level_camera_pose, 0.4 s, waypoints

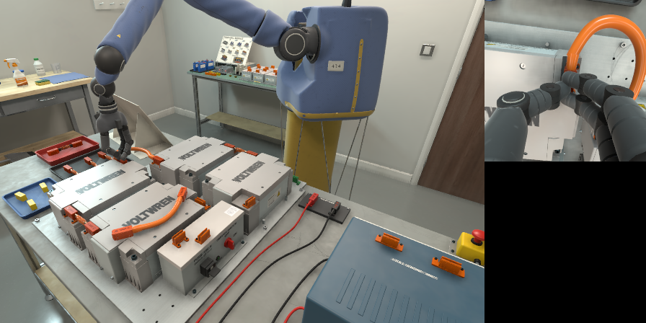R -474 513 942, 0 100 -1, 55 1 84, 0, tips 0 -4 174, 15 5 176, -15 3 176. Base. Camera 538, 0 50 87, 100 0 0
R382628485500600499555501584000t500500500i500500500m500500500 B500500500

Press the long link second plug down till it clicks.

R386618482493600494560509580006t500487501i500515501m500516501
